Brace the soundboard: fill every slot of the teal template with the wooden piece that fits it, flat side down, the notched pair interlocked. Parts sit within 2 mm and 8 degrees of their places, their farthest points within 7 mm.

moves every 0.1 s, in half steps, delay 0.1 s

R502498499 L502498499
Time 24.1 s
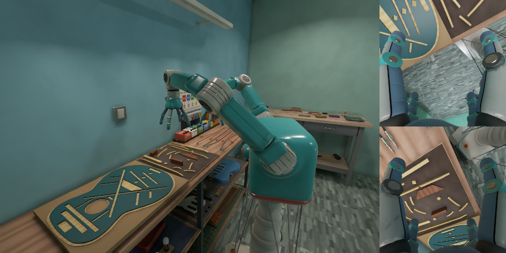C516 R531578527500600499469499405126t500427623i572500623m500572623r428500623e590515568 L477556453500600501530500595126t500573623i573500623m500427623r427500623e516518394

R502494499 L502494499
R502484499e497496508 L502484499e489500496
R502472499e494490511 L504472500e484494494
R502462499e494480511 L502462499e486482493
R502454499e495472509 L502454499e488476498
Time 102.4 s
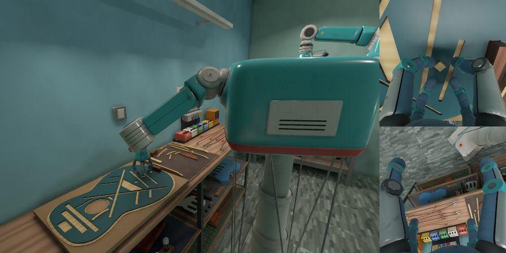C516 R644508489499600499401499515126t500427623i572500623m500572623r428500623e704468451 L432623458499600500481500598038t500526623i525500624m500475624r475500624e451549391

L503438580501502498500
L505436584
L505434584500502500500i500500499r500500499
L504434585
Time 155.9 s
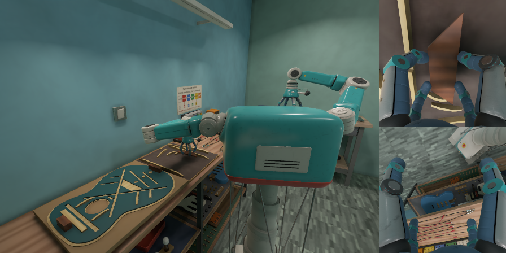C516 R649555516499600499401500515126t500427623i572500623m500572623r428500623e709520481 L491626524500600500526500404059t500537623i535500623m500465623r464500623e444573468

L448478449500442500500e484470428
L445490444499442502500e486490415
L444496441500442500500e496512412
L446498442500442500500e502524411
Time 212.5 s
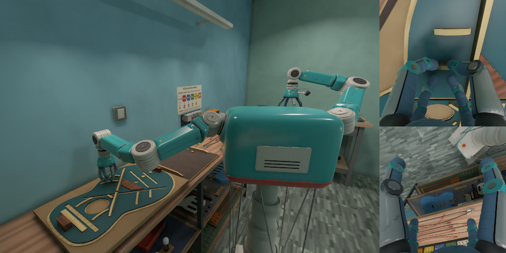C516 R649555515499600499401499515126t500427623i572500623m500572623r428500623e709521481 L392624443500600500555500583023t500518623i519500624m500482623r482500624e453575404

hold
L500500497
L500504497
L500508497
L501506498
L500504500
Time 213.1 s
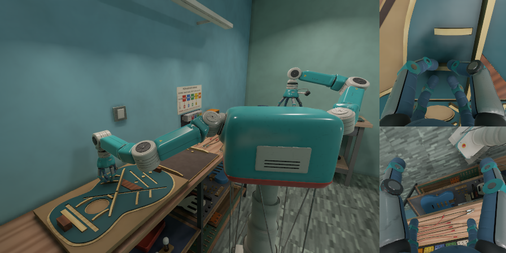C516 R649555515499600499401500515126t500427623i572500623m500572623r428500623e709521481 L392625442500600500555500583023t500518623i519500624m500482623r482500624e453575404

L500508500
L500512500t500495500i495500499m500504500r506500499
L500508500i494500499m500505500
L500504500t500495500m500505500r506500500
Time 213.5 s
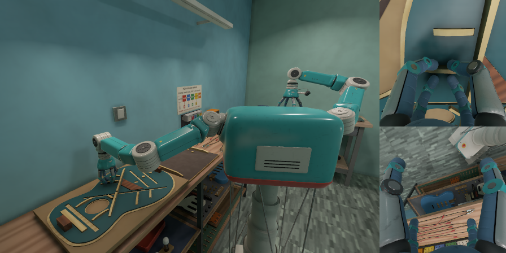C516 R649555515499600499401500515126t500427623i572500623m500572623r428500623e709521481 L392627442500600500555500583022t500518623i518500624m500482623r482500624e453576404

Lt500495500i495500500m500505500r505500500
Lt500499500i497500500m500505500r500500499
Lt500497498i497500498m500504498r504500497
Li497500498r505500498
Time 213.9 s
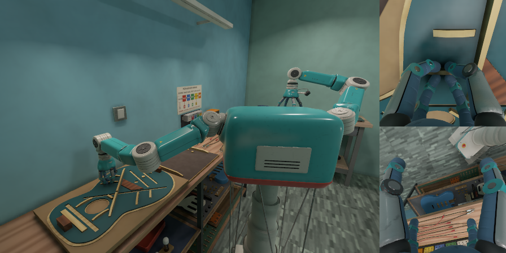C516 R649555515499600499401500515126t500427623i572500623m500572623r428500623e709521481 L392628443500600500555500583014t500513624i514500624m500486624r486500624e453577404

L498496499r505500498
hold
hold
L498496499
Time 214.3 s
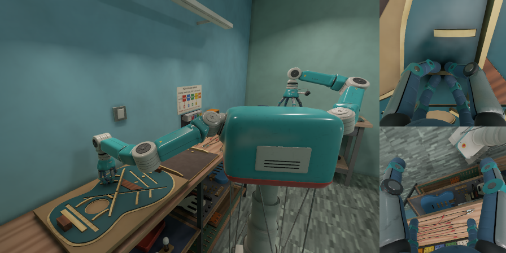C516 R649555515499600499401500515126t500427623i572500623m500572623r428500623e709521481 L392628442500600500555500583013t500513623i513500623m500487623r487500623e453576404

hold
L497498498
hold
hold
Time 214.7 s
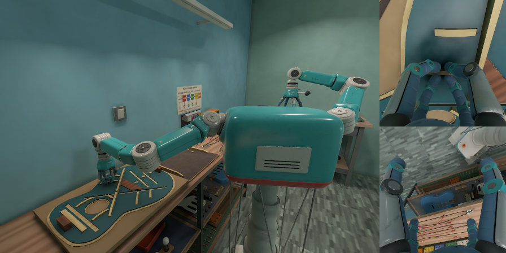C516 R649555515499600499401499515126t500427623i572500623m500572623r428500623e709521481 L391628442500600500556500583013t500513623i513500623m500487623r487500623e453576404

L498500499
L498502499t500498499i498500499m500502499r503500499
Lt500499500i499500500m500501500r501500500
Lt500501500i501500500m500499500r499500500
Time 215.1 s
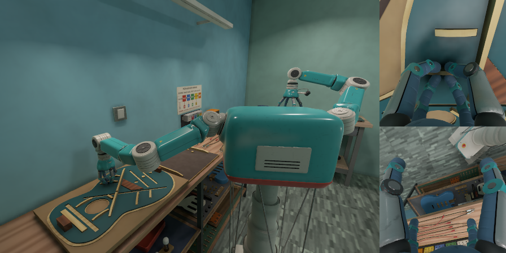C516 R649555515499600499401499515126t500427623i572500623m500572623r428500623e709521481 L391628442500600500556500583013t500513623i513500623m500487623r487500623e453576404

L498500499t500502500i503500500m500498500r498500500
Lt500503500i504500500m500496500r497500500
Lt500504500i505500500m500495500r496500500
hold
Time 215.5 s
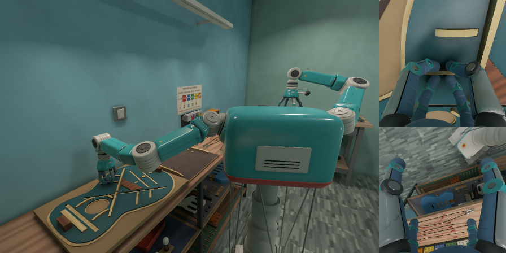C516 R649555515499600499401499515126t500427623i572500623m500572623r428500623e709521481 L391628442500600500555500583018t500516623i516500623m500485623r485500623e453576404

hold
hold
L500494500
L500492500
L500488500
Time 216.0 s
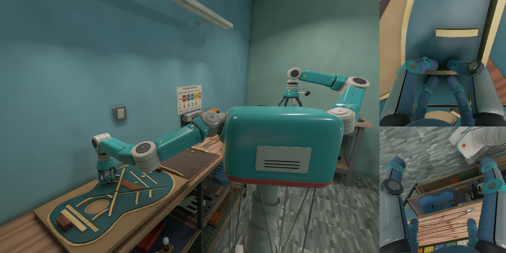C516 R649555515499600499401500515126t500427623i572500623m500572623r428500623e709521481 L391628442500600500555500583024t500519623i519500623m500481623r482500624e453576404

L500486500
L500488500
L500492500
hold
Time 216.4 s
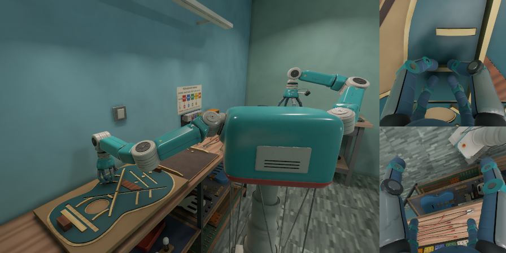C516 R649555515499600499401500515126t500427623i572500623m500572623r428500623e709521481 L391626442500600500555500583024t500519623i519500623m500481623r482500624e453575404

hold
hold
L502492504500502500500t500502500i502500500m500498500r498500500
L507486510500504500500
L517480530500506500500
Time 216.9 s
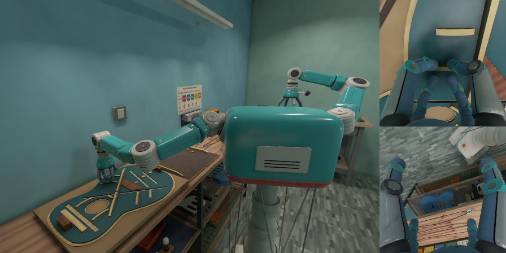C516 R649555515499600499401500515126t500427623i572500623m500572623r428500623e709521481 L391625443500600500556500583024t500519623i519500623m500481623r482500624e453575404

L527478550500510500500
L536482572500512500500e490506520
L544490588500512500500e488514529
L548496593500512500500e486514535
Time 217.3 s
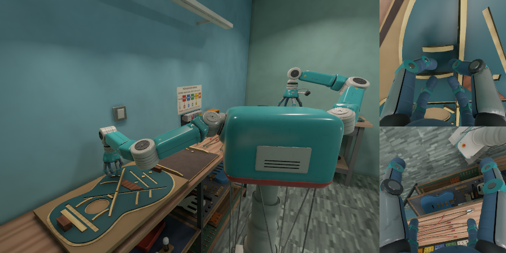C516 R649555515499600499401500515126t500427623i572500623m500572623r428500623e709521481 L397621453500600500561500579028t500520623i521500623m500479623r480500624e451574406

L548498593500514500500
L548498593501514498500
L549498594501512498500
L548498593500512500500
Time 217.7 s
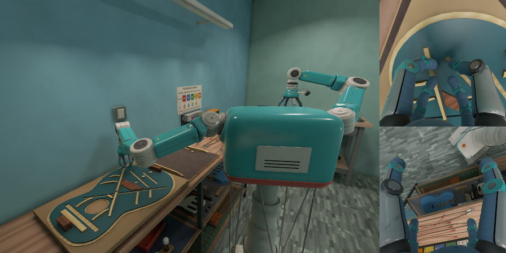C516 R649555515499600499401499515126t500427623i572500623m500572623r428500623e709520481 L407621474500600500569500572028t500521623i521500623m500479623r480500624e448576414

L549498594500512500500
L548498593501512498500e479482562
L548498593501514498500e480476567
L548498593500514500500e486484569
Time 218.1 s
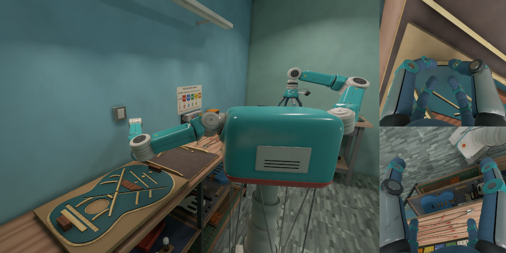C516 R649555515499600499401500515126t500427623i572500623m500572623r428500623e709521481 L418621495500600500575500566028t500521623i521500623m500479623r480500624e443575427

L549498594500512500500e490490577
L548500593501512498500e494494581
L548502593501512498500e499498584
L548504593502512501500e505502586
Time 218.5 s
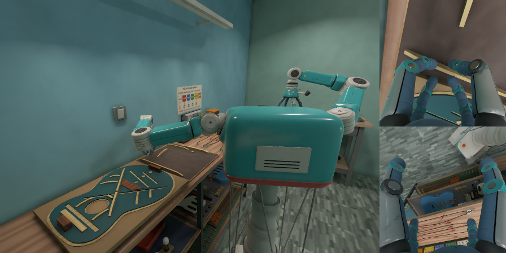C516 R649555515499600499401499515126t500427623i572500623m500572623r428500623e709520481 L428621515500600500581500558028t500521623i521500623m500479623r480500624e441572444

L548506593502512501500e511508588
L548506593503514500500e518518589
L547506590501514498500
L540504577501512498500
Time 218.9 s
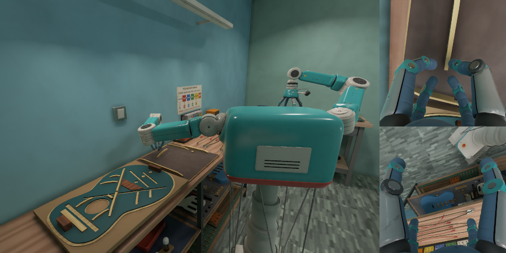C516 R649555515499600499401499515126t500427623i572500623m500572623r428500623e709521481 L439623536500600500587500550028t500521623i521500623m500479623r480500624e443573464

L533502560502512501500
L521502536502508501500
L510500517501504498500
L502498507501502498500
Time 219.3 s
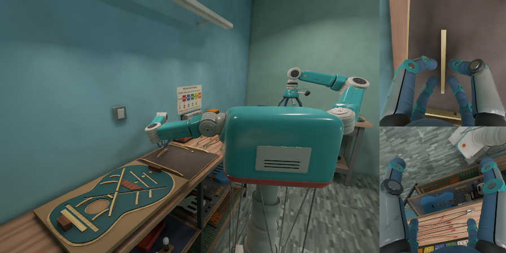C516 R649555516499600499401499515126t500427623i572500623m500572623r428500623e709520481 L446624549500600500590500543028t500521623i521500623m500479623r480500624e448576477

hold
hold
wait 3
L500498497
hold
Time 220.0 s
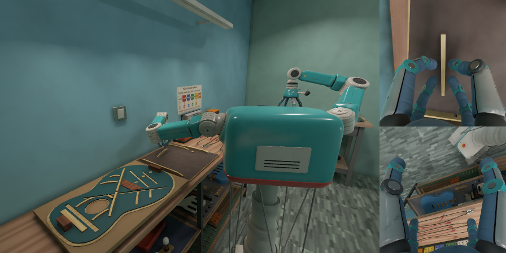C516 R649555515499600499401500515126t500427623i572500623m500572623r428500623e709521481 L446625550500600500591500542028t500521623i521500623m500479623r480500624e449577478

L500496497
hold
hold
L501508498
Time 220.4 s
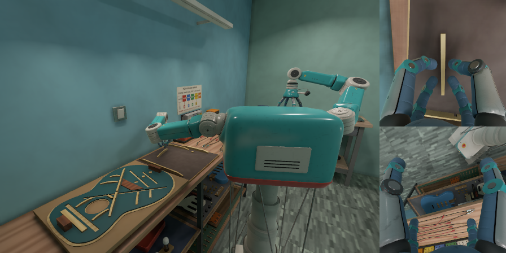C516 R649555515499600499401500515126t500427623i572500623m500572623r428500623e709521481 L446624550500600500591500542028t500521623i521500623m500479623r480500624e448576478

L501520498
L500532497
L500536497499502502500t500495500i496500500m500504500r505500500
L501530498t500494500m500505500r506500500
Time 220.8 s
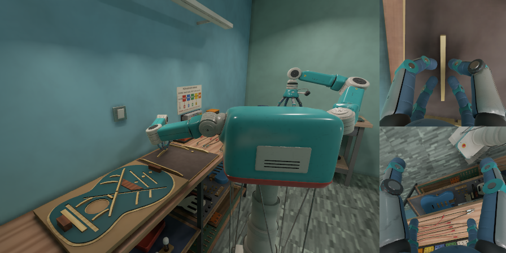C516 R649555515499600499401500515126t500427623i572500623m500572623r428500623e709521481 L446630550500600500591500542028t500520623i521500623m500479623r480500624e449578477

L500516500i495500500m500505500r506500500
Lt500494500i495500500m500505500r507500499
Lt500494500i495500500m500505500r506500499
L501498498t500494500i495500500m500505500r506500500
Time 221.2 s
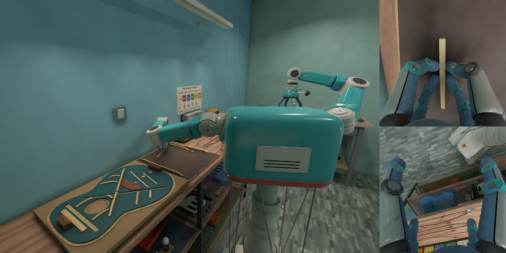C516 R649555515499600499401500515126t500427623i572500623m500572623r428500623e709521481 L446633550499600500591501541016t500513624i516500623m500485623r486500624e450580478

Lt500498499i498500499m500503499r503500499
Lt500498498i496500498m500504498r504500498
Lm500504497r504500497
hold
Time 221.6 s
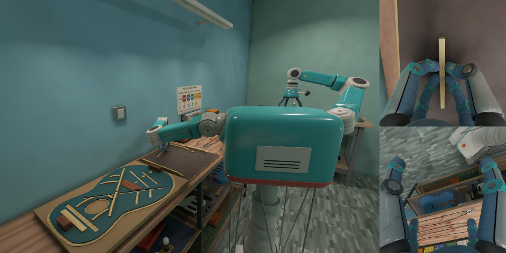C516 R649555515499600499401500515126t500427623i572500623m500572623r428500623e709521481 L446634550499600500591501541013t500512624i515500623m500486624r488500624e450580478

Li497500498m500503498
L498496499
L498492499
L501484496501498498500
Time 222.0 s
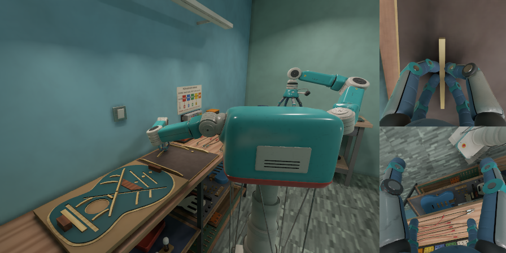C516 R649555515499600499401500515126t500427623i572500623m500572623r428500623e709521481 L446634550499600500591501541013t500512623i514500623m500486623r488500623e450580478

L499466484500490500500
L495448466500480500500e483482470
L493440440500474500500
L490444417500470500500
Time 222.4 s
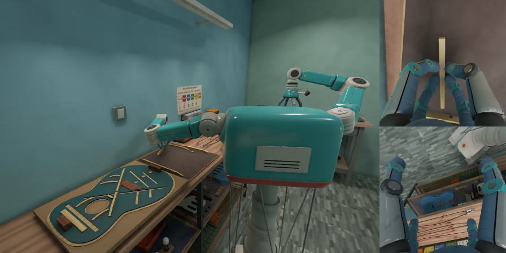C516 R649555516499600499401500515126t500427623i572500623m500572623r428500623e709520481 L446626545500600500586500550013t500512623i514500623m500486623r488500623e447577474

L488460403500468500500e471468408
L488478396500468500500e480486400
L488492393498468499500e490502400
L488496393498468499500e500516400
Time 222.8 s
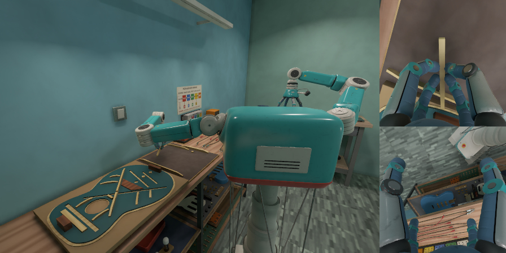C516 R649555515499600499401500515126t500427623i572500623m500572623r428500623e709521481 L443619524500600501572500569013t500512623i514500623m500486623r488500623e441571455

L486498392500468500500e504502398
L486498392499468502500e508492399
L486498395497468500500e517502400
L486498395498466499500
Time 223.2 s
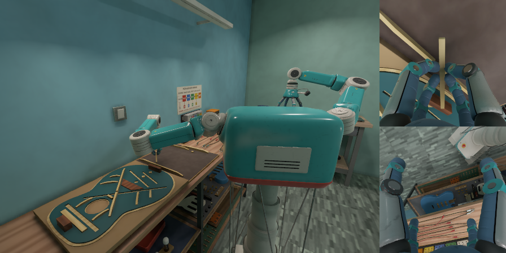C516 R649555515499600499401500515126t500427623i572500623m500572623r428500623e709521481 L441618501500600500553500585013t500512623i514500623m500486623r488500623e442572432

L486498395498466499500
L488498396500468500500
L488500396499468502500e550524410
L488504399497470500500e553522420
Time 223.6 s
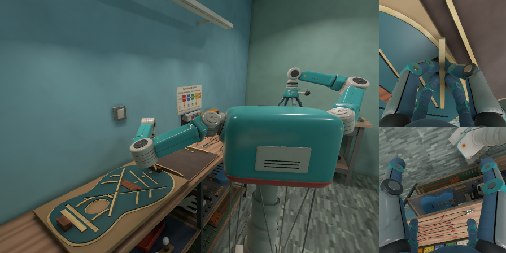C516 R649555515499600499401500515126t500427623i572500623m500572623r428500623e709520481 L438618478500600500531500595013t500512623i514500623m500486623r488500623e449575410

L490514413498470499500e550516433
L492520434500472500500
L494518458500478500500
L497510480498488499500
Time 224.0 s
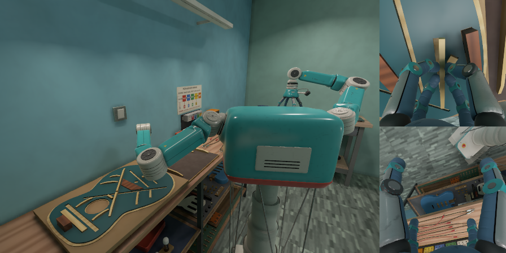C516 R649555515499600499401500515126t500427623i572500623m500572623r428500623e709520481 L436622461500600500509500600013t500512623i514500623m500486623r488500623e460579395

L498504493
L500502497500498500500
hold
hold
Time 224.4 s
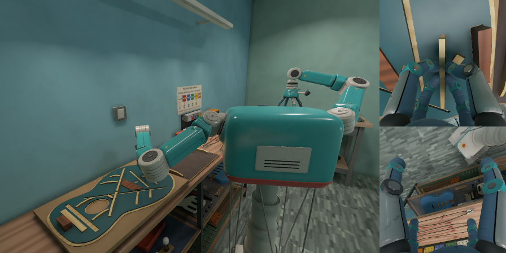C516 R649555515499600499401500515126t500427623i572500623m500572623r428500623e709520481 L435623459500600500505500600013t500512623i514500623m500486623r488500623e462580393

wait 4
L502498501
hold
L500498500
hold
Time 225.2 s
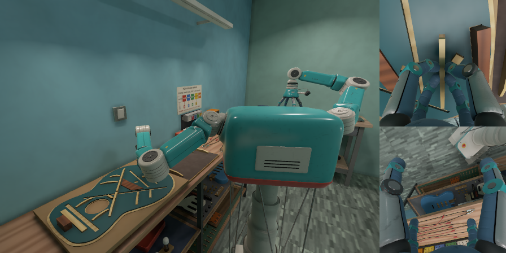C516 R649555515499600499401500515126t500427623i572500623m500572623r428500623e709520481 L436623460500600500505500600013t500512623i514500623m500486623r488500623e462580393

hold
L500506500497500498500
L500512500495500496500
L497514500495500496500
L500512500
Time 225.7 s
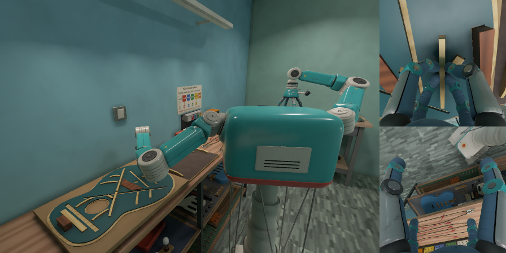C516 R649555515499600499401499515126t500427623i572500623m500572623r428500623e709520481 L436625460502600497505502600013t500512623i514500623m500486623r488500623e462580394

L500508500
L500504500
hold
hold
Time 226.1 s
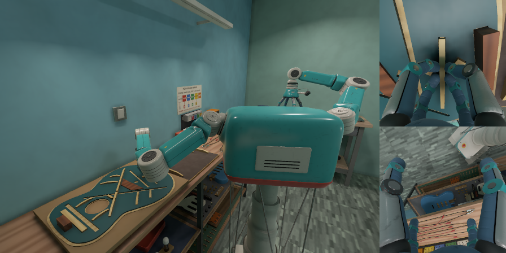C516 R649555515499600499401499515126t500427623i572500623m500572623r428500623e709520481 L436627460503600497505503600013t500512623i514500623m500486623r488500623e461581395

L497498500
hold
L499498502
hold
L500498500
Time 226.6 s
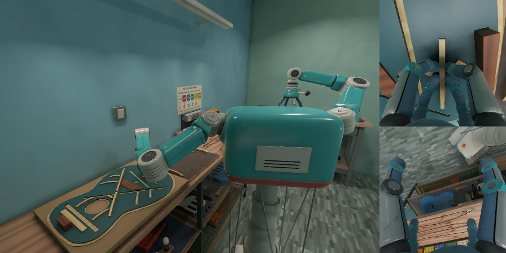C516 R649555515499600499401499515126t500427623i572500623m500572623r428500623e709520481 L435627460503600497505503600013t500512623i514500623m500486623r488500623e461581395

Li498500500m500502499r503500499
Lt500499500i499500500m500501500r501500500
Lt500501500i501500500m500499500r499500500
Lt500502500i502500500m500498500r498500500
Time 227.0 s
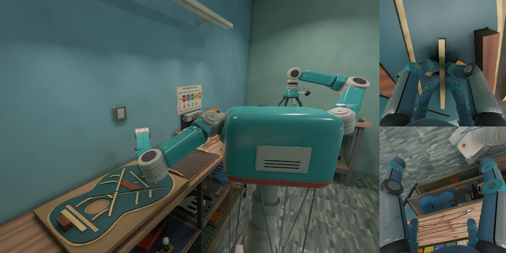C516 R649555515499600499401499515126t500427623i572500623m500572623r428500623e709520481 L435627460503600497505503600013t500512623i515500623m500485623r488500624e461581395

Lt500504500i504500500m500497500r497500500
Lt500504500i504500500m500496500r496500500
Lm500497500
Lt500503500i501500500m500499500r497500500
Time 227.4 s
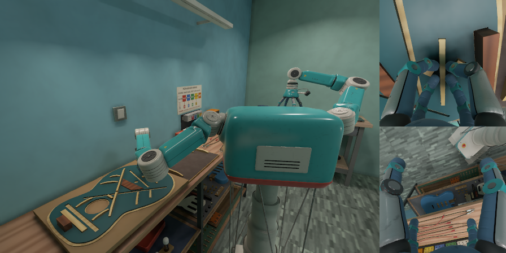C516 R649555515499600499401500515126t500427623i572500623m500572623r428500623e709520481 L435627460503600497505503600019t500516623i518500623m500483623r485500624e461581395

hold
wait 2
L501494498
L501490498
L500488500
